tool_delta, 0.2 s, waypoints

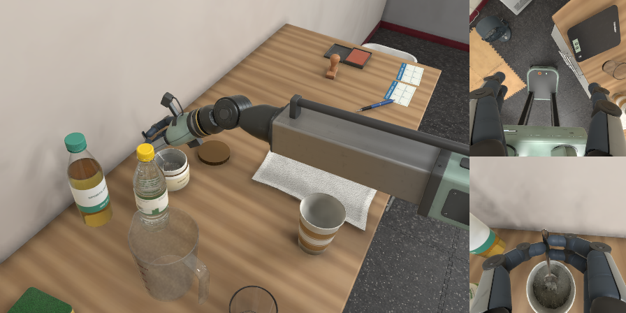R -166 610 678, -77 58 27, 36 4 93, 2, tips 0 -11 130, 12 8 131, -12 8 131. L 150 387 -35, 0 100 0, -36 0 93, 126, tips 0 75 145, 12 -74 147, -12 -74 147. Camera 712, 4 69 72, 100 -5 0

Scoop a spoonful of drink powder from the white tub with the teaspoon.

R494501505497487500498t500503498i500498499m500499498 L500500500
